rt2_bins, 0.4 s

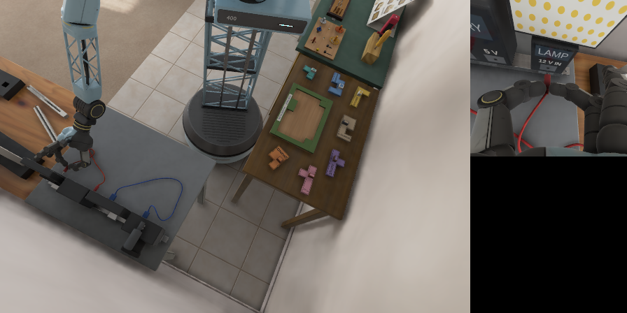R 659 -668 56, 69 -39 -61, -37 -92 16, 4, tips 0 -17 159, 30 100 175, 0 10 160, -30 94 177. Base. Camera 988 -112 1113, -37 11 -92, -3 99 13

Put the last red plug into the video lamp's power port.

0 134 125 128 128 128 128 255 128 128 128 128 128 128 128 128 128 128 128 128 128 128 128
